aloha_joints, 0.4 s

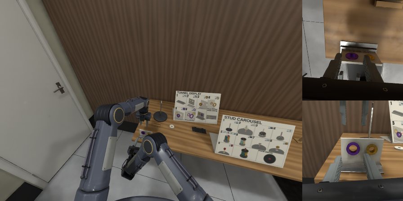R joints -40 96 11 83 -134 100 145, 508 130 63, 99 -16 -1, -16 -98 11, 42. L joints -13 59 -5 60 -17 68 9, 608 113 132, -3 0 -100, -16 -99 0, 42. Torso joints 595. Base. Camera 62 9 775, 81 7 -59, 9 -100 0
[-0.228, 1.026, -0.081, 1.048, -0.296, 1.183, 0.157, 0.38, -0.690, 1.678, 0.197, 1.445, -2.342, 1.753, 2.536, 0.38, 0.595, 0.000, 0.000, 0.000]

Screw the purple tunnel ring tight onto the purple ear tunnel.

[-0.246, 1.012, -0.073, 0.924, -0.288, 1.324, 0.137, 0.38, -0.713, 1.681, 0.207, 1.465, -2.315, 1.781, 2.550, 0.38, 0.594, 0.000, 0.000, 0.000]
